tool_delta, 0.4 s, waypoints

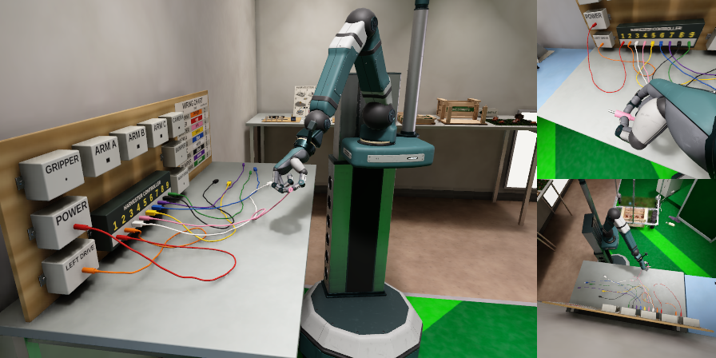R 58 345 940, 13 69 -72, -94 31 13, 1, tips 18 34 106, 19 56 108, 6 45 64. Base. Camera 491, 0 31 95, 100 1 0

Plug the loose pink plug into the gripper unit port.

R499424465507508522499t500506497i501495497m500501499 B500500500
